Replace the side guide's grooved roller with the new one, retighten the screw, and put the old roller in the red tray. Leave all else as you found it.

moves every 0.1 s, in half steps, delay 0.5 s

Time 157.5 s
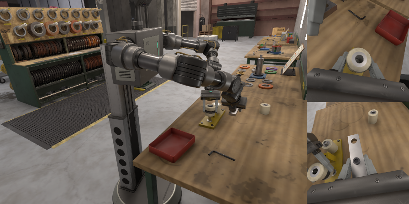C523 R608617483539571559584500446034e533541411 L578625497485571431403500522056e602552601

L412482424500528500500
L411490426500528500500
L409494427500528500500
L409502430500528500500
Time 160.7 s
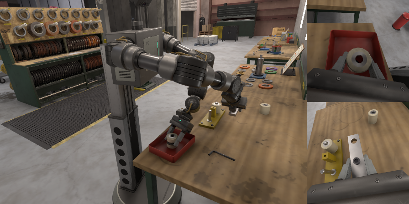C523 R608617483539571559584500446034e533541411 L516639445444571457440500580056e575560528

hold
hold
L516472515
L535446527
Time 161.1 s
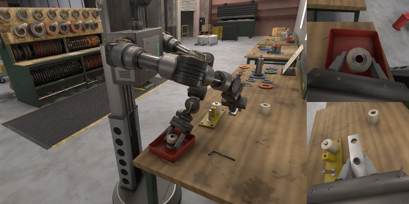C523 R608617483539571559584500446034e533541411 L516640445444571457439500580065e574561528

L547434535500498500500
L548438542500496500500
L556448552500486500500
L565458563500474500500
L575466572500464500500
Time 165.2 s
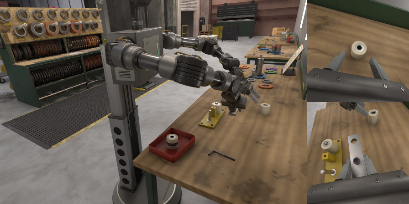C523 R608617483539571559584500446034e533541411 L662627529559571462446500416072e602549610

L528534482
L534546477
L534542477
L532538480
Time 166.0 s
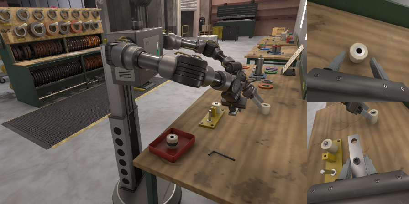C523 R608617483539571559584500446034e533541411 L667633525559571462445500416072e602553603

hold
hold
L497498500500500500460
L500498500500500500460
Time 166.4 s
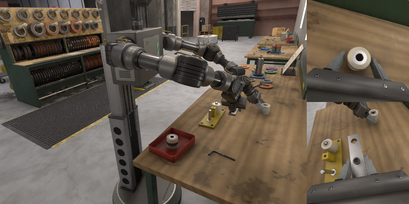C523 R608617483539571559584500446034e533541411 L673640521559571462445500416072e601558594

L500498500500500500460
L500498500500500500460
L497498500500500500490
L497498500500500500490
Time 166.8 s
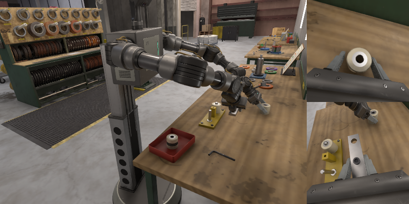C523 R608617483539571559584500446034e533541411 L673641521559571462445500416072e601559593

L497498500500500500490
hold
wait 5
L499498501
hold
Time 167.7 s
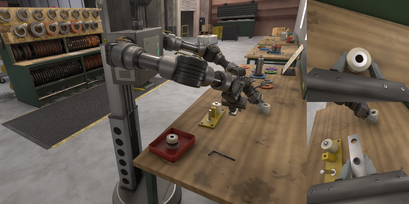C523 R608617483539571559584500446034e533541411 L673641521559571462445500416055e601559593

hold
L499482501
L499464501
L496436502499502499500
L483420504499508499500
L456422506500520500500
L430438508500532500500e503448568
L411454508500538500500
L402458502500540500500
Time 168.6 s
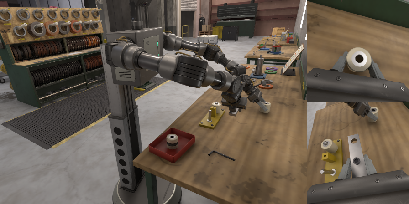C523 R609617483539571559584500446034e533541411 L673636521559571462445500416055e601557594

L396462494499540501500
L391464489499542501500
L386470482500542500500
L384474478500542500500
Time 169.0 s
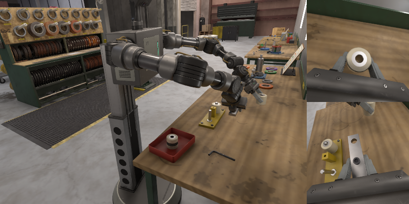C523 R608617483539571559584500446034e533541411 L664623522553571453433501426055e603547605

L383478474500540500500
L381482469499540501500e500484503
L381486464499540501500e504488490
L384490461500540500500
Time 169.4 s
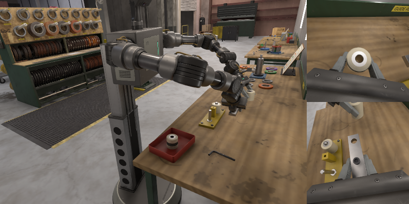C523 R608617483539571559584500446034e533541411 L643616521538571440415500447055e601541617

L385496456500540500500
L386498452500540500500
L388502451500538500500
L389506449500536500500
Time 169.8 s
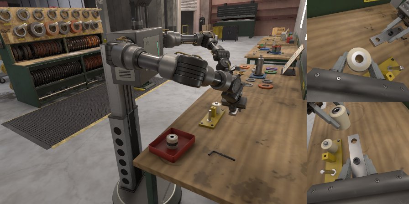C523 R608617483539571559584500446034e533541411 L620612516520571432404500472055e600538621

L402510450500534500500
L418512457499528501500e507512439
L448518474499518501500
L474522490500508500500
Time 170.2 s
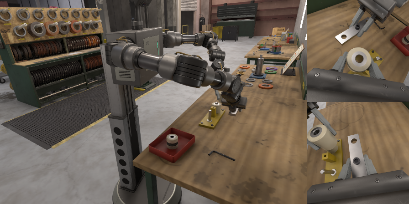C523 R608617483539571559584500446034e533541411 L598611507501571429400501499055e602538616

L494516500
L499504501
hold
hold
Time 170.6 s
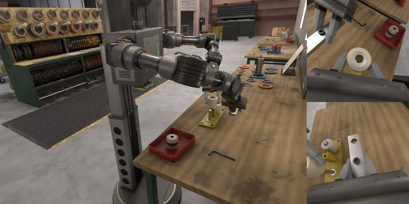C523 R608617483539571559584500446034e533541411 L579614497486571431402500520055e604541603

hold
hold
hold
L500502503
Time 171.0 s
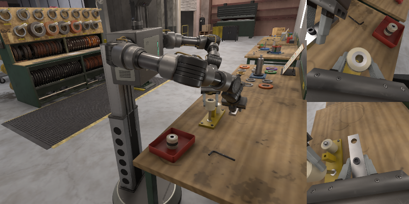C523 R608617483539571559584500446034e533541411 L578617497484571431403500522055e604543601

L500508503
L499514501
L500516500
L500518500
L499520501
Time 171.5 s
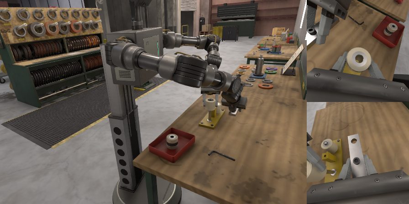C523 R608617483539571559584500446034e533541411 L578617497485571431402500522055e604543601

L499526501
L499532501
L499536501
L499538501
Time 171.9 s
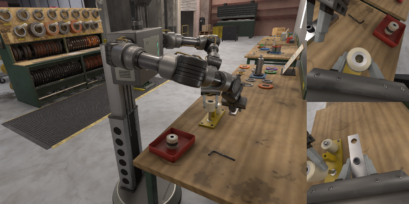C523 R608617483539571559584500446034e533541411 L578619497484571431403500522055e604545601

L499538501
L499536501
L499528501
L499520501
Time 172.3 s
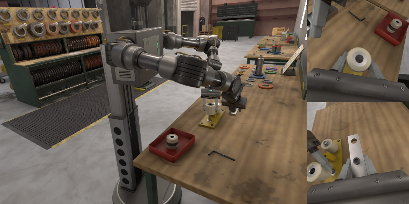C523 R608617483539571559584500446034e533541411 L578625497484571431403500522055e603549600

hold
hold
hold
L499500499500500500517
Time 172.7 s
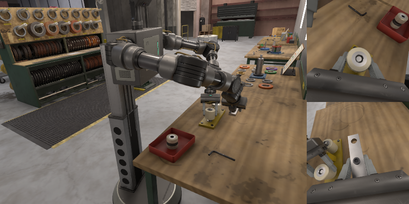C523 R608617483539571559584500446034e533541411 L578633497484571431403500522055e602555600

hold
hold
L499500501
L502488513e503484508
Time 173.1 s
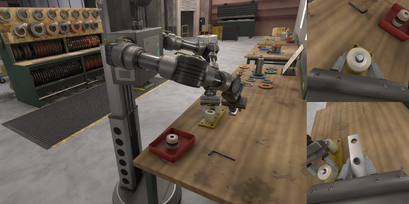C523 R608617483539571559584500446034e533541411 L578636497485571431402500522055e601557599

L506468532
L510450548
L511446553
L511444553
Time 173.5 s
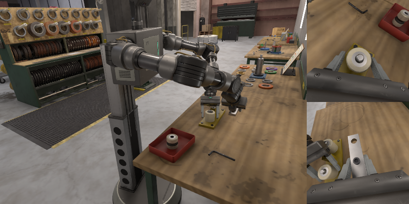C523 R608617483539571559584500446034e533541411 L578636497485571431402500522072e601557599

L511448553
L512446552
L511446551
R487498520 L511444551500502500496
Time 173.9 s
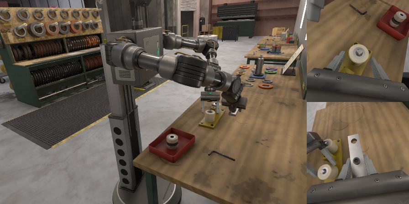C523 R608617483539571559584500446034e533541411 L579629503485571431402500522072e602552605

R465498552 L511442551
R448498580e502504504 L507430542500500500475e485446549
R441498590e505504507 L505412530e485436537
R441500590 L501422517
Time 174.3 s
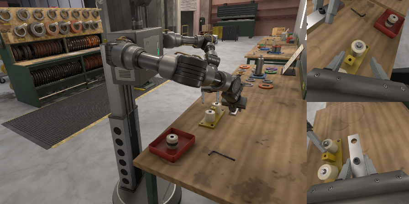C523 R608617483539571559584500446034e533541411 L582620513485571431402500522072e601544617

R443500589 L500456506
R449504578
R459510565
R473518544
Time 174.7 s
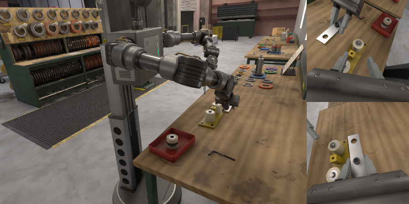C523 R602617494539571559584500445034e534542412 L584605523485571431403501522048e597535629

R485526522500498500500
R493524505
R496514499
hold
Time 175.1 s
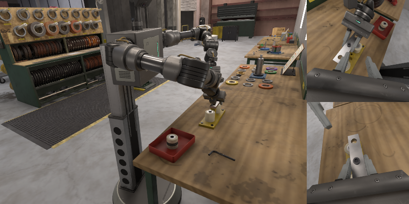C523 R591618511539571559584500445034e537545417 L584597525485571431403500522047e596528632

hold
hold
hold
hold
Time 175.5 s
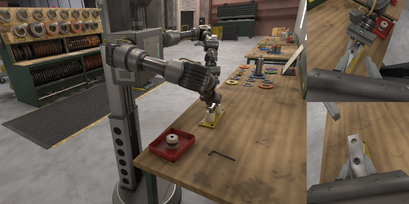C523 R588623515538571559584500446034e539549421 L584597525485571431403500522047e596528632

R501500499 L499498499
R503506497500502500500
R501514499
R500520500
